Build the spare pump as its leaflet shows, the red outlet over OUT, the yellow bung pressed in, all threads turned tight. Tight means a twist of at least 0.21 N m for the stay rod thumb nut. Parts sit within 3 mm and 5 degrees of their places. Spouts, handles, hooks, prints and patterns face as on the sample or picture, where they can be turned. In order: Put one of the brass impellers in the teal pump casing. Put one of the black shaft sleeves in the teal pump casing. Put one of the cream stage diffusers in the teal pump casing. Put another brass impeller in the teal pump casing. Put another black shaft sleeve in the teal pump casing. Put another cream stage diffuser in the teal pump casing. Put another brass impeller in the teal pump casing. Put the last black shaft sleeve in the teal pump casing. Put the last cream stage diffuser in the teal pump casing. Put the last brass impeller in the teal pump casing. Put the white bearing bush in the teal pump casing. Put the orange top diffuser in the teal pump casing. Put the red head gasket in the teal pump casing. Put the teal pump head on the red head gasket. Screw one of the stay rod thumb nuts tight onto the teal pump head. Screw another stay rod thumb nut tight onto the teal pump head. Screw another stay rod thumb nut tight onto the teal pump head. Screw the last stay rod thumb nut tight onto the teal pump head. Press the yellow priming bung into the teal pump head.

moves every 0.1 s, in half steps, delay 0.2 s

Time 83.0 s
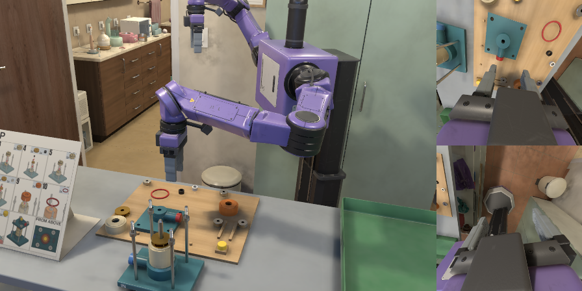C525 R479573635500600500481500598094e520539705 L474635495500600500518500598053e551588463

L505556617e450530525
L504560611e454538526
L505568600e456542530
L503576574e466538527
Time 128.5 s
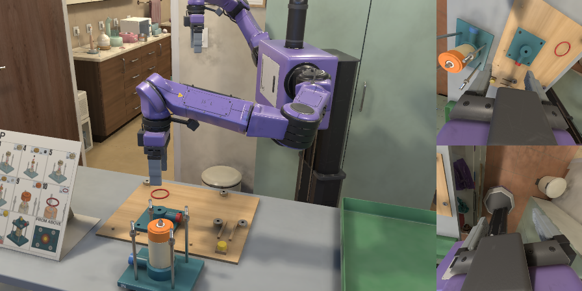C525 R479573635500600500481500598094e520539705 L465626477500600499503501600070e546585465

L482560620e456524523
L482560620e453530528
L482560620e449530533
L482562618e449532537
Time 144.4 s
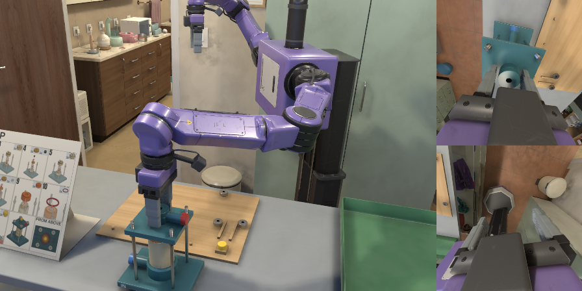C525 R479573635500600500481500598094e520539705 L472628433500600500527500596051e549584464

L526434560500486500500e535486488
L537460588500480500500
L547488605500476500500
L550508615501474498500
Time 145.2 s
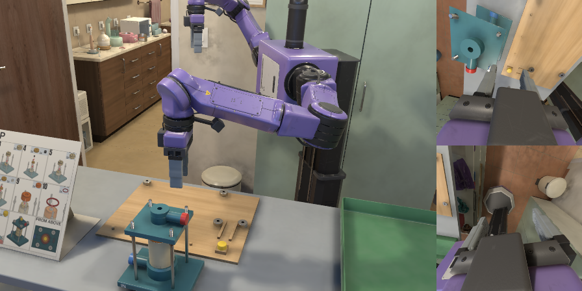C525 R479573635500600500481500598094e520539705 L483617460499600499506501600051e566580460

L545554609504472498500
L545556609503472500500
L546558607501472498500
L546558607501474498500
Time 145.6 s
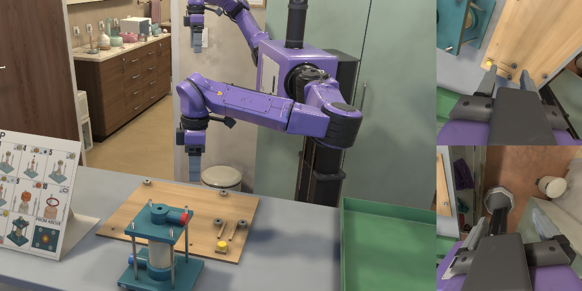C525 R479573635500600500481500598094e520539705 L490625479499600500489500599051e572580460

L546556607503474500500
L545556606503474500500
L545556606503472500500
L545556606502472501500e473520503
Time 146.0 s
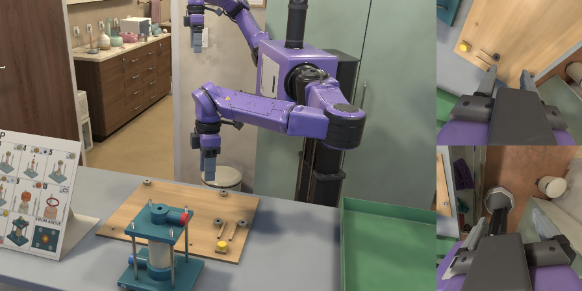C525 R479573635500600500481500598094e520539705 L498635498500600499473500596051e573581460

L541556604502474501500e465528504
L538566591500474500500
L531574574501474498500
L521580547503476500500
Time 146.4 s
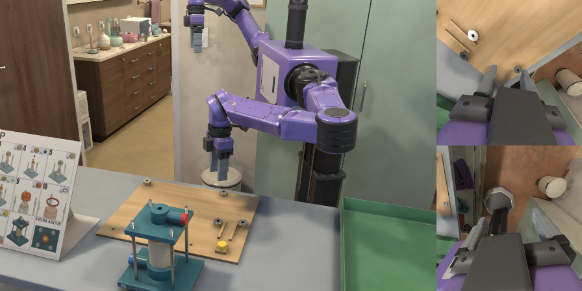C525 R479573635500600500481500598094e520539705 L506646516500600500457500590051e567586460

L509572521502480501500
L504548505
hold
L500506500
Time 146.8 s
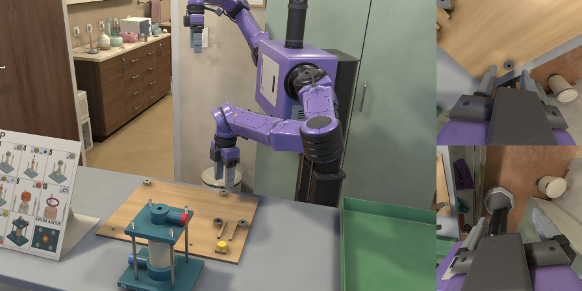C525 R479573635500600500481500598094e520539705 L509659524500600500445500583051e563590461

hold
hold
L498514499500500500487
L500530497
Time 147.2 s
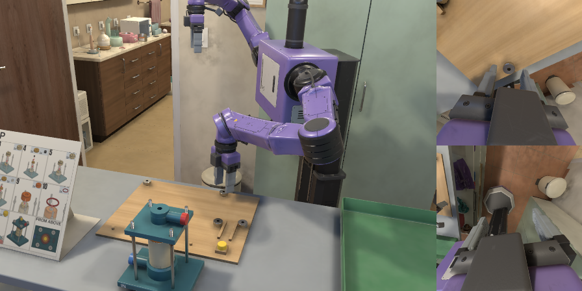C525 R479573635500600500481500598094e520539705 L509661524500600500444500583051e563591461

L501538498
L501534498
L500522500
hold
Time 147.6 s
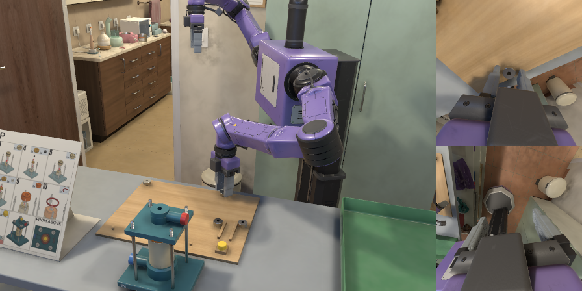C525 R479573635500600500481500598094e520539705 L509666524500600500444500583038e562592462

hold
hold
L500500500500500500481
hold
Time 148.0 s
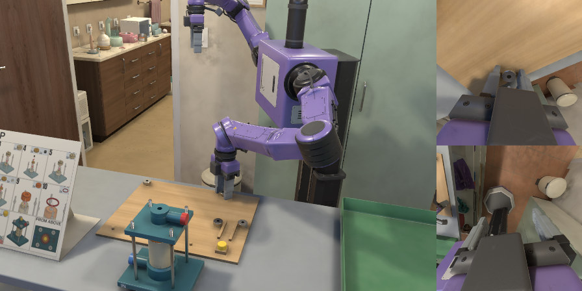C525 R479573635500600500481500598094e520539705 L509668524500600500444500583038e562593462

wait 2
L500494500500500500492
L500468500
L498438499500498500500
L492410487500492500500
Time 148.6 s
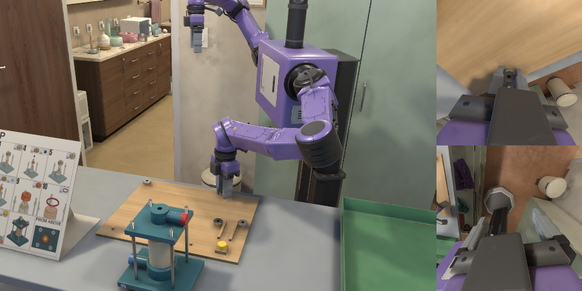C525 R479573635500600500481500598094e520539705 L509667524500600500444500583025e562592461

L482400470500484500500
L468408445501470498500
L456422424501456498500
L447434410500446500500
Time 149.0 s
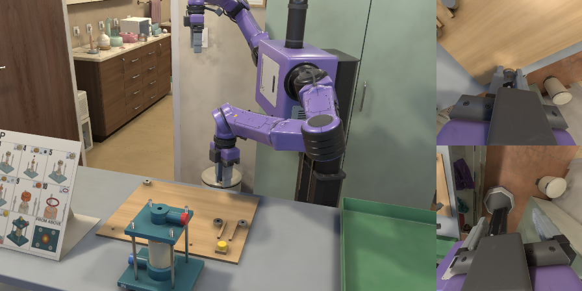C525 R479573635500600500481500598094e520539705 L507652521499600500439500579025e566586460

L443440405500444500500
L443442405500444500500
L443442405500444500500e499494502
L444442403498446499500e490498500
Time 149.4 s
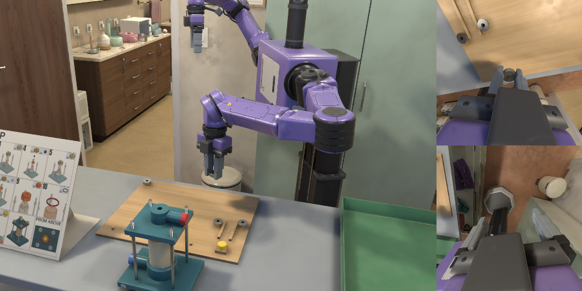C525 R479573635500600500481500598094e520539705 L498640505500600501417500556025e569582460

L443442405498446499500e482500502
L443442405499446502500
L443444405499444502500
L443442405499444502500
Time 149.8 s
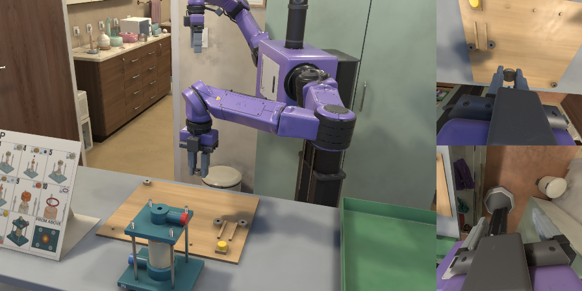C525 R479573635500600500481500598094e520539705 L488629488501600501403500525025e566582460

L443444405499444502500
L442450402497444500500
L441462401497444500500
L441478401498446499500e437496516
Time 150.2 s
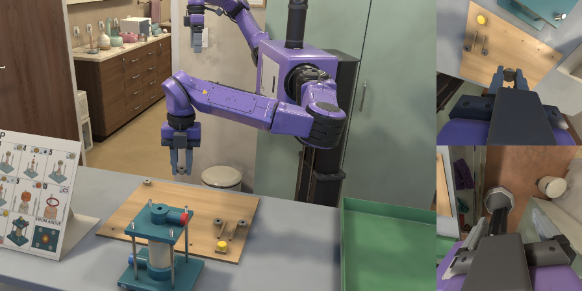C525 R479573635500600500481500598094e520539705 L478619471500600501400500490025e559580461

L441494404499446502500e437500519
L453514422499452502500e444506516
L466526441497462500500
L482524467497476500500
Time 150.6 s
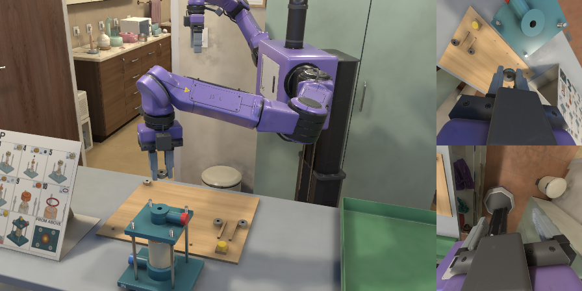C525 R479573635500600500481500598094e520539705 L468616453500600501409501458025e548579464

hold
hold
hold
hold
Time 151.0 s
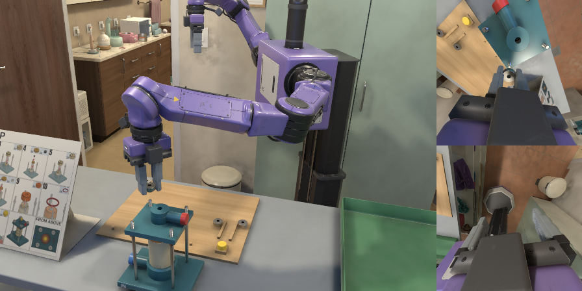C525 R479573635500600500481500598094e520539705 L464619447500600500416500445025e545580465

L497512500500500500490
L497524500
L499528502
L500524500
